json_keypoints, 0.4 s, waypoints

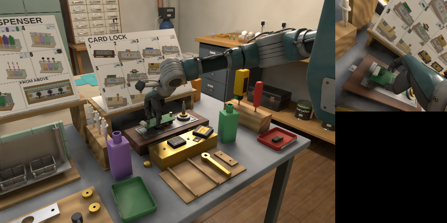R 608 140 891, 0 1 -100, 100 2 0, 37, tips 13 19 124, 24 69 125, 6 73 125, -10 42 57, -22 41 51. Camera -85 472 1288, 78 -44 -44, -50 -87 -1
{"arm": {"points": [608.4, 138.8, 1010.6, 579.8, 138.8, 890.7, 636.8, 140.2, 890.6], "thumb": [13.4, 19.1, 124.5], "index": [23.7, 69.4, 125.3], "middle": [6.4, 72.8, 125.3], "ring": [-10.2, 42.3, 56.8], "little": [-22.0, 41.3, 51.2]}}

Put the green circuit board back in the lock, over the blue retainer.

{"arm": {"points": [608.0, 138.8, 1009.4, 571.1, 138.7, 889.5, 644.3, 140.5, 889.4], "thumb": [15.7, 13.0, 124.2], "index": [23.6, 81.5, 125.3], "middle": [6.4, 80.4, 124.8], "ring": [-10.2, 41.2, 62.5], "little": [-20.8, 38.8, 59.1]}}
